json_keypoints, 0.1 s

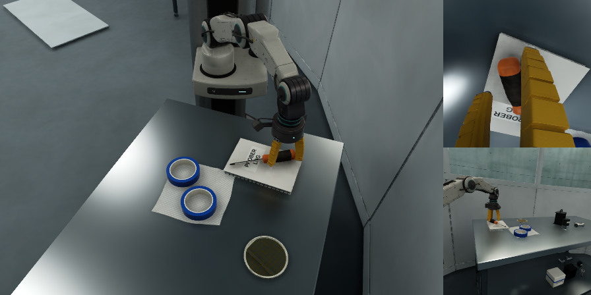R 585 215 801, 0 0 -100, 97 25 0, 74. Camera 1259 60 1560, -68 -3 -73, -3 100 -1
{"arm": {"points": [584.9, 215.7, 920.7, 539.1, 203.5, 800.9, 630.0, 227.4, 800.5]}}

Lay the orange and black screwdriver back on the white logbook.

{"arm": {"points": [580.7, 214.7, 958.1, 534.9, 202.3, 838.3, 625.7, 226.2, 837.9]}}
